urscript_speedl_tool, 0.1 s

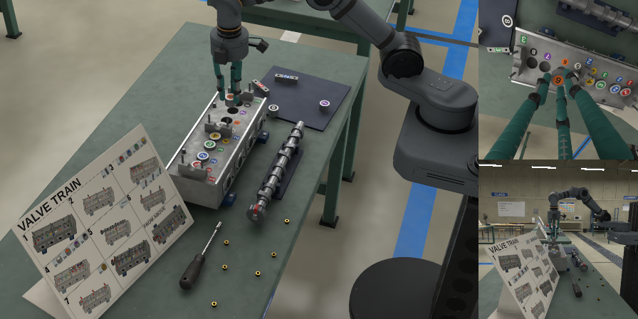R -17 1132 1565, 1 100 0, 64 -1 -77, 30. Base. Camera 1320, 0 66 75, 100 -1 0

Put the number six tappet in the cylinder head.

speedl(in_tool([-0.029, 0.005, 0.116, 0.00, 0.00, 0.00]), a=5)
rq_move(209)
set_base([0.000, 0.000, 0.00])
